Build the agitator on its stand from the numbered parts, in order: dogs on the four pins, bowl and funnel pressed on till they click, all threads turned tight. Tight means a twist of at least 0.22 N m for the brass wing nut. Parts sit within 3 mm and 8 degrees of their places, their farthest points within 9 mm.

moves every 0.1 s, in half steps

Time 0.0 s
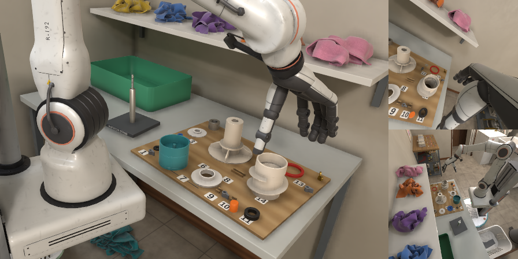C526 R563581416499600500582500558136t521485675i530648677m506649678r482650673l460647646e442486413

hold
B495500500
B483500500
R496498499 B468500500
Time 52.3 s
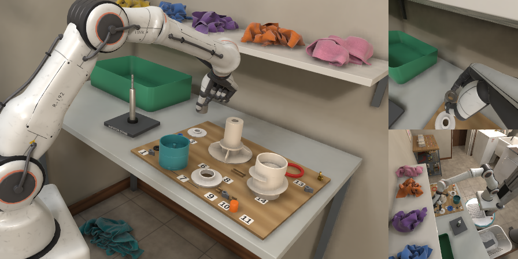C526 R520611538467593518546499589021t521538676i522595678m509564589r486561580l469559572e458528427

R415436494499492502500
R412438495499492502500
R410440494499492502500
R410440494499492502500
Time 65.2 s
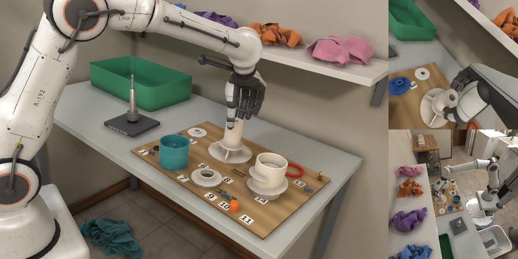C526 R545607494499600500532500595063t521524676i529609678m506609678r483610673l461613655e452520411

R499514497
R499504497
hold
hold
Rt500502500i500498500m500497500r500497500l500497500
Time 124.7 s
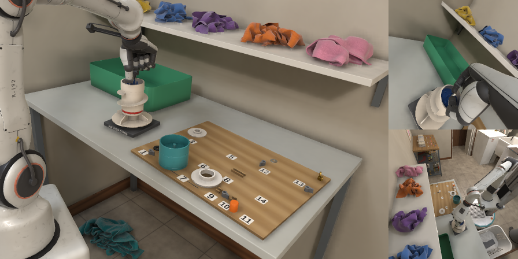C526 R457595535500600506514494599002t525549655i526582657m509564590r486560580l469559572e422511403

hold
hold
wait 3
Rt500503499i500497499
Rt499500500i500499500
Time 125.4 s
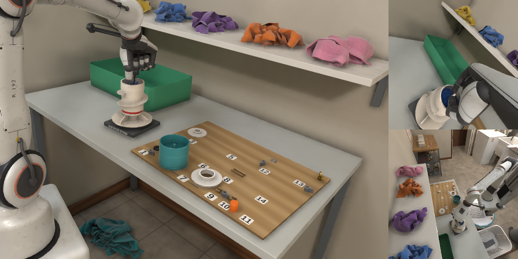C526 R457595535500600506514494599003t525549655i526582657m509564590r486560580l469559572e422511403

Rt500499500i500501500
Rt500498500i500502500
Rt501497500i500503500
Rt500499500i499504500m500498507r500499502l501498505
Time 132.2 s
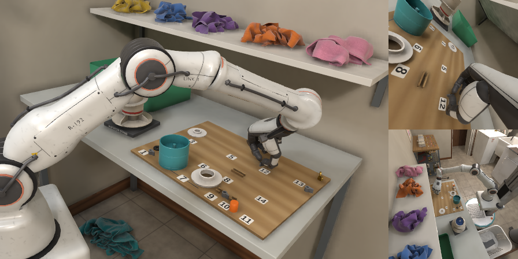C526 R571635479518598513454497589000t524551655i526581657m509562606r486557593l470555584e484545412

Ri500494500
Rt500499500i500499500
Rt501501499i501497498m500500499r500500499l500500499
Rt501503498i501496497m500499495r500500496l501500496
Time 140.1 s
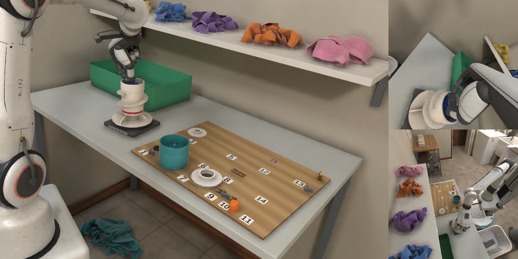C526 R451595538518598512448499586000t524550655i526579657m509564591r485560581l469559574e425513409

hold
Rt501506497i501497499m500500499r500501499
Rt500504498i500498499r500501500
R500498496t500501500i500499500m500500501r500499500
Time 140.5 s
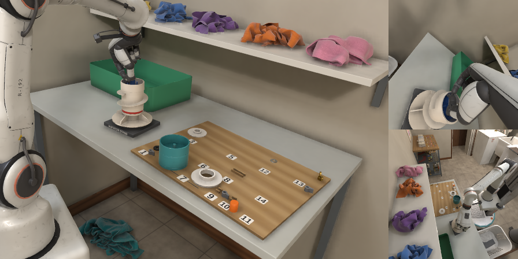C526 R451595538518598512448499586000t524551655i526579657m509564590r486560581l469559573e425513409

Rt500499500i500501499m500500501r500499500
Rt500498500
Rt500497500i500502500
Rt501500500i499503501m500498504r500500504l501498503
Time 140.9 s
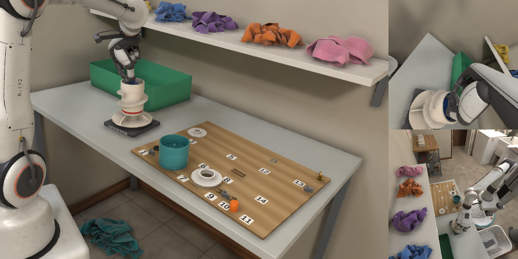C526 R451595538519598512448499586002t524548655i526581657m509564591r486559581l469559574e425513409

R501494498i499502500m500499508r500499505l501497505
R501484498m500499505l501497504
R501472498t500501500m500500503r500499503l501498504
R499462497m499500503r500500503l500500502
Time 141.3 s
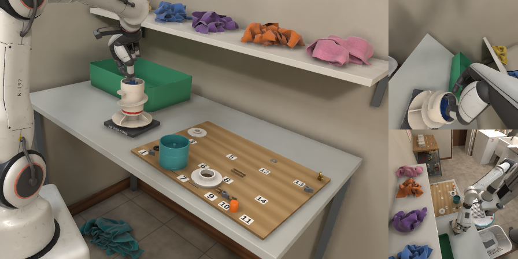C526 R451591538519598512448499585001t525550655i525583657m509562598r486557587l470555579e425513409

R499462497t500501499m499502505r500500503l501500502
R499472497m500501505r500500503l501500503
R501482498m500500503r500500503
Ri500499500m500500503r500500503l500500502
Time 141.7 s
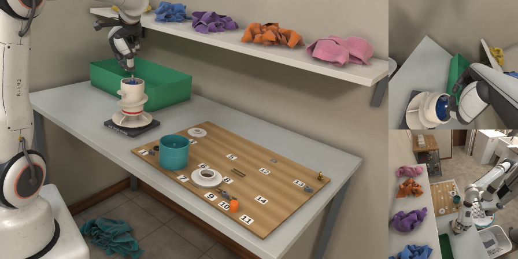C526 R451586538519598512448499586000t525551654i525583657m509562603r486558591l470555583e424512408

Rm500500502r500500503l500500502
Rm500500502
Rl500501501
hold
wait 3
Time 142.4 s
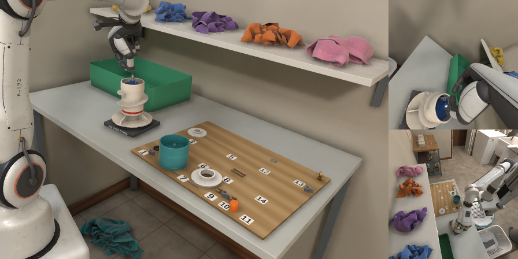C526 R451586538519598512448500586000t525551654i525583657m509562605r486558593l469556584e424512408

R513492494t500495500i500504499
R528486489i499505499
R554492482499502502500i499504500
R576504475499506502500
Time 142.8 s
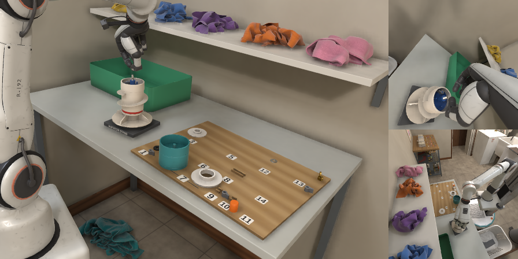C526 R460585535518598511449499586007t525546654i525587656m509562605r486558593l469556584e425512408

R592516470499514504500
R598520466498520506500
R599524464498524506500
R598524462498526506500
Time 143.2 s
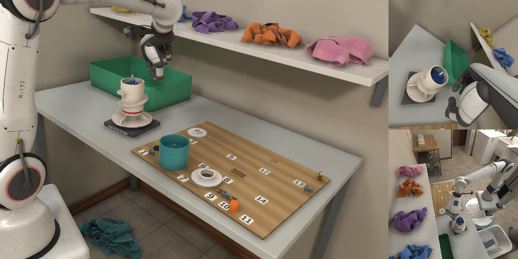C526 R480590528515599508463498593007t525546654i525587657m509562605r486558593l469556584e430513409

R597524457498528506500
R596524455498528506500
R595524452498528506500
R593524451498528506500
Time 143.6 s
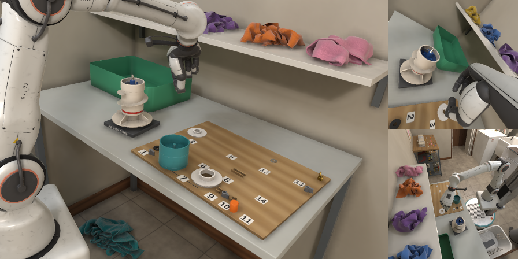C526 R499595520511599504481498598007t525546654i525587657m509562605r486558593l469556584e435514410

R594524450500528506500
R592524447500526506500
R589524446500526504500
R587524445500528504500
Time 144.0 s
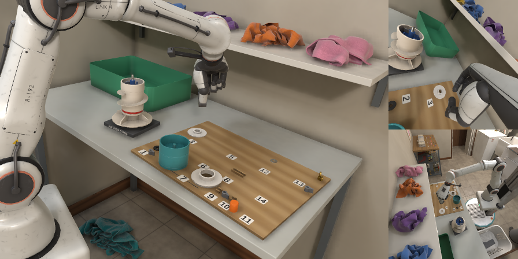C526 R521601507505600503504497600007t525546654i525587657m509562605r486558593l469556584e441516410

R588524443500528504500
R590524442500528506500
R588524441502528505500
R588524441502528505500
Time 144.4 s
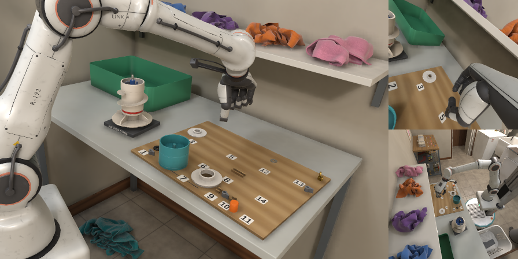C526 R541607494499600504525497597007t525546654i525587657m509562605r486558593l469556584e449518409

R586524440502528505500
R584524440502526505500
R585524438503526503500
R583524437503528503500
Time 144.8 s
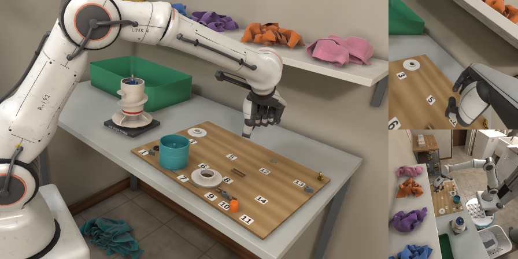C526 R560613481495600507545496589007t525546654i525587657m509562605r486558593l469556584e459522408

R581524437505528504500
R580524434505528504500
R578524429505528504500
R576524428506526502500
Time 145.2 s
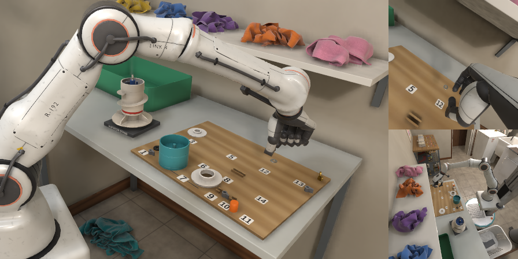C526 R577619466492599512563496578007t525546654i525587657m509562605r486558593l469556584e468528405

R572524427504526501500
R570526426504524501500
R566526426504518501500
R559528434502512501500
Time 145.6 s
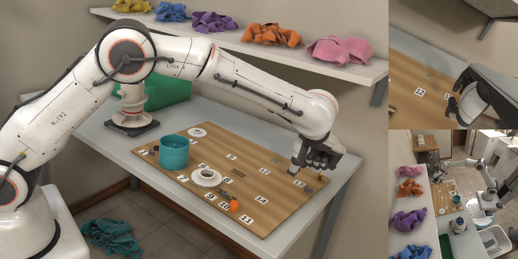C526 R591624452491598516573495568007t525546654i525587657m509562605r486558593l469556584e477534400

R544528450
R529526468499502497500
R514520486
R503512497
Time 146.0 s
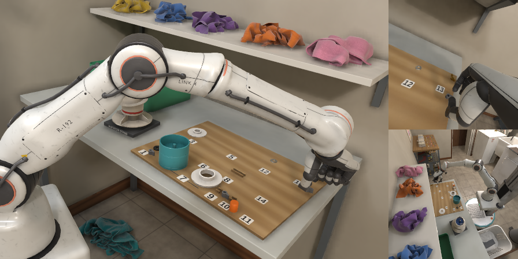C526 R598631445492598517575495566007t525546654i525587657m509562605r486558593l469556584e483540398

R498506499
hold
hold
hold
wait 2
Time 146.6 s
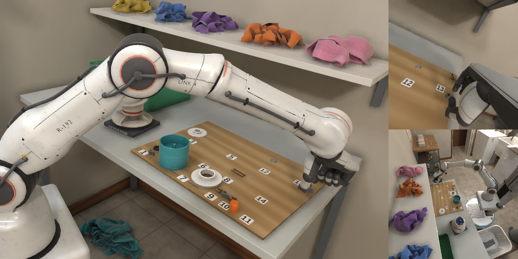C526 R598631444492598516575495566007t525546654i525587657m509562605r486558593l469556584e483540398

R497496503
hold
hold
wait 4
R497502507500502500500
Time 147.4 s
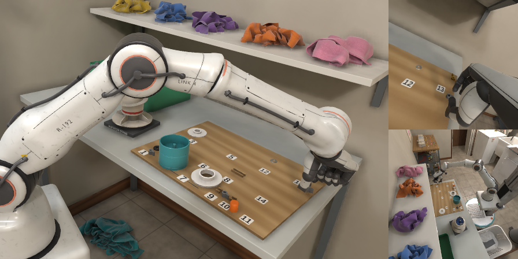C526 R598631445492598516575495566007t525546654i525587657m509562605r486558593l469556584e483540398

R497506514
R498512512502502501500
R498516506
R497516501
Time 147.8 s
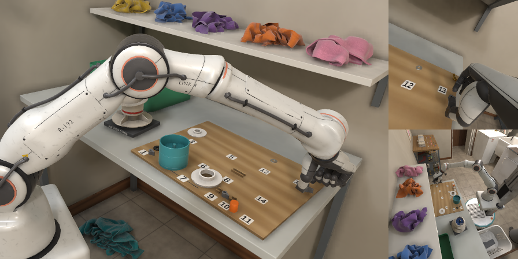C526 R598634447492598517576495565007t525546654i525587657m509562605r486558593l469556584e484540399

R497510501
hold
hold
hold
Rt500507500i501495500
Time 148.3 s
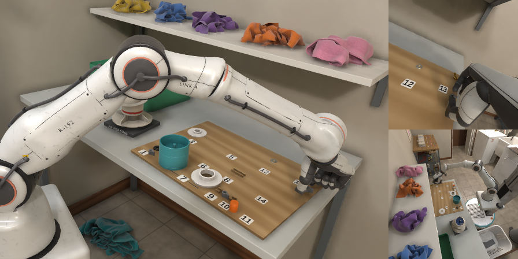C526 R598635447492598517576495565007t525546654i525587657m509562605r486558593l469556584e484541399

hold
Ri501495500
Ri500495500
Rt499501500i500495500
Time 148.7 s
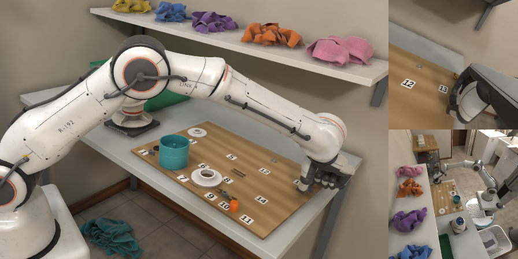C526 R598635447492598517576495565000t525553655i526581657m509562605r486558593l469556584e484541399

Rt500498500i500499499
Rt500501499i500498498m500500499r500500499l501500499
Rt501503498i501497498m500499495r500500496l501501496
Rt501504498i501496498
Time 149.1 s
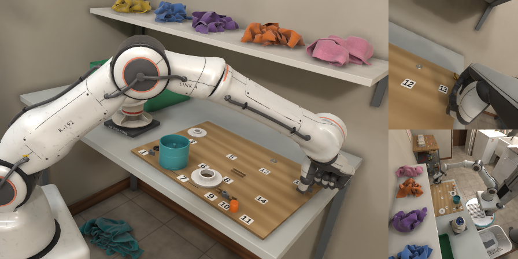C526 R598635447492598517576495565000t525552654i526580656m509562602r486558591l470556582e484541399

Rm500500495r500500496l501501496
Rm500500495r500500496l501501497
R498498499r500500496l500501497
Rt500504499m500500496r500501496l500501497
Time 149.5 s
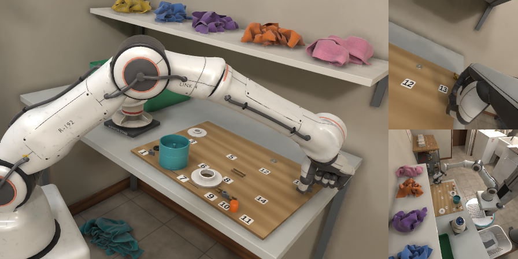C526 R598635447492598517576495565000t525552654i526580656m509562596r486558586l470558578e484541399

R498496499m500500496r500501496l500501497
R498492499
R496486500t500504498m500501497r499501497l500501497
R492478504
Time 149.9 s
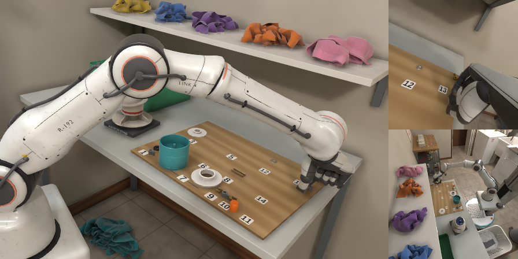C526 R598634447492598517576495565000t525552655i526580656m509562592r486559582l469559574e483540399

R478472513
R459466525500498500500m500501499r500502499
R437464538500492500500
R422462548500484500500
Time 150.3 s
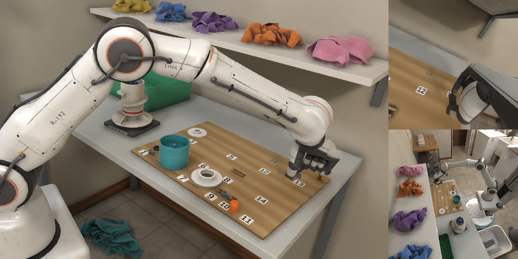C526 R590628453492598517575494566000t525552655i526580656m509563590r486560581l469559573e477533400

R416464554497478501500
R413464555499474502500
R413468555499470502500
R414468553501470503500
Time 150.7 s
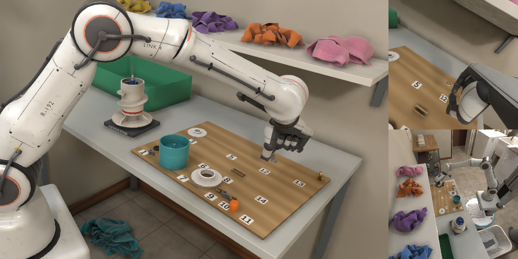C526 R569620466490598514559494581000t525552655i526580656m509564590r486561580l469559573e466526402

R413468555501470503500
R412468557501468503500
R412470557501468503500
R413470555499470502500
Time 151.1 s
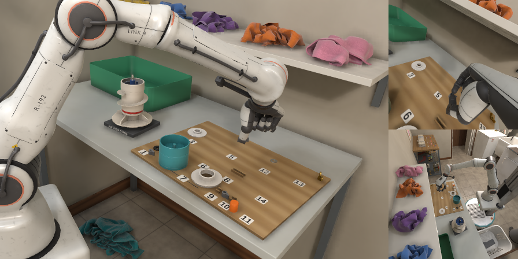C526 R550613478487598512540494592000t525552655i526580656m509564590r486561580l469559573e458521405

R411468554499470502500
R411468556501468503500
R413470555501468503500
R413470555501470503500
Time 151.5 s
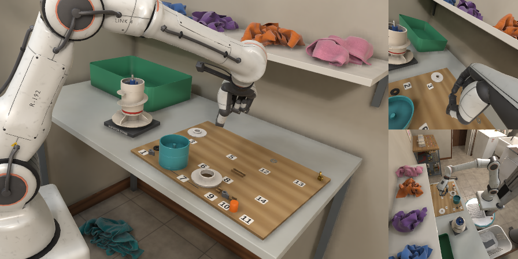C526 R531607490484598508518494598000t525552655i526580656m509564590r486561580l469559573e451519407

R413468555501470503500
R411468556501468503500
R413468555501470503500
R413470555501470503500
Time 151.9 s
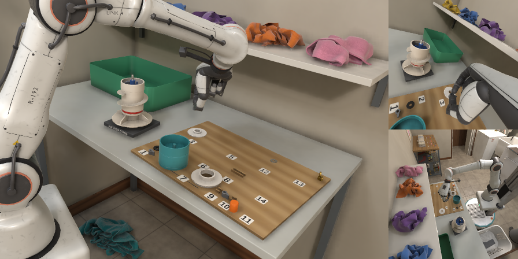C526 R514601501483598505498495600000t525552655i526580656m509564590r486561581l469559573e447517409

R413468555501470503500
R412468557501470503500
R413468555501470503500
R413470555499470502500
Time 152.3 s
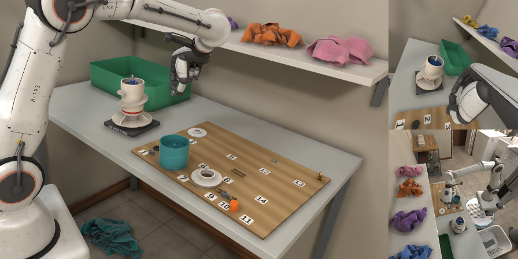C526 R493594514482598500473495596000t525552655i526580656m509564590r486561581l469559573e444517414

R411470554501470503500
R411472554501472503500
R414474553501476503500
R417478550502482501500
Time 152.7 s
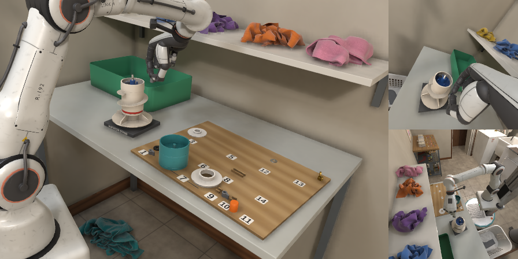C526 R474588526482598496454495589000t525552655i526580656m509564590r486561581l469559573e442519420

R431484542502490501500
R448492532
R465500519
R482506508
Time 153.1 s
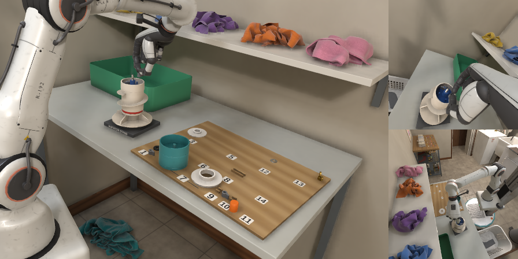C526 R464588533482598495452495587000t525552655i526580656m509564590r486561581l469559573e439519423

R496506500
hold
hold
hold
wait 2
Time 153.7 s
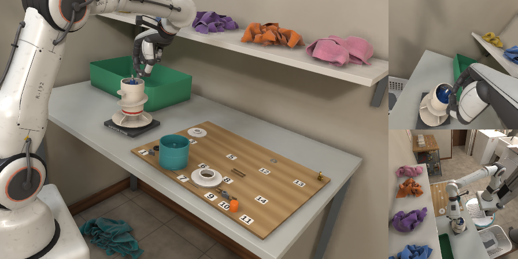C526 R463589533481598496452494587000t525552655i526580656m509564590r486561581l469559573e439519423

R502498494
hold
hold
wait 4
R498500495499500502500
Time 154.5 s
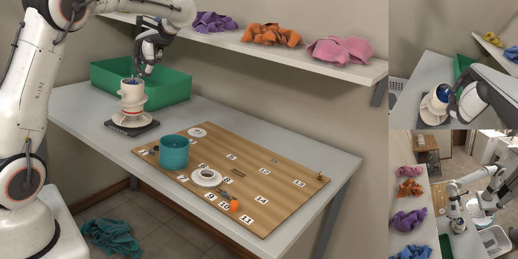C526 R464589533481598496452494587000t525552655i526580656m509564590r486561581l469559573e439519423

R496502494496500500500
R496506494494502500500
R495508496494502500500
R497508497496502500500
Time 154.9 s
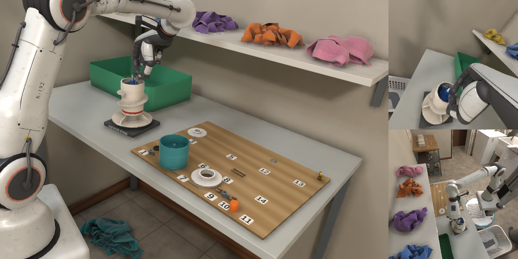C526 R463590532481598492453498588000t525552655i526580656m509564590r486561581l469559573e439519424

R499508497
R499508497
R499508497
R499508497
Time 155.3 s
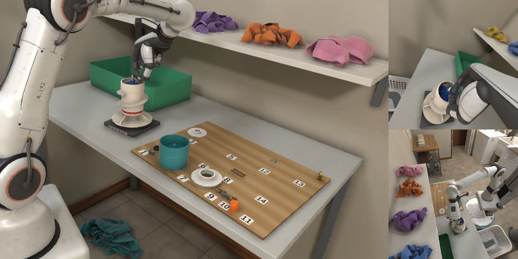C526 R463593532481598492453498588000t525552655i526580656m509564590r486561581l469559573e439520424

R501508496
R501508496
R499508497
R499508497
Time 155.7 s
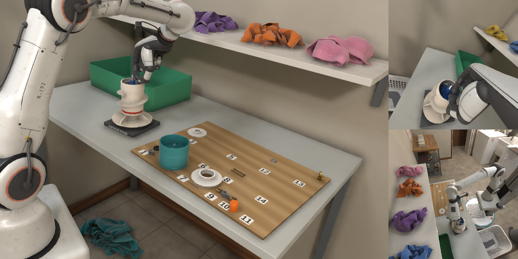C526 R463595532481598492453498588000t525552655i526580656m509564590r486561581l469559573e439520424

R499510497
hold
R500496496
Ri500497500
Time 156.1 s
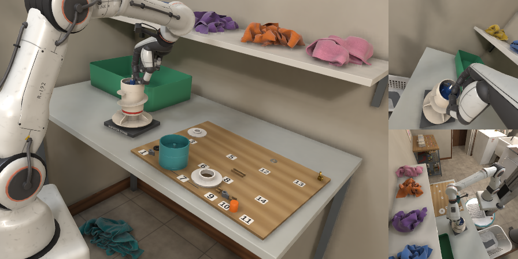C526 R463596532481598492453498588000t524552655i526580656m509564590r486561581l469559573e440520424

hold
hold
hold
hold
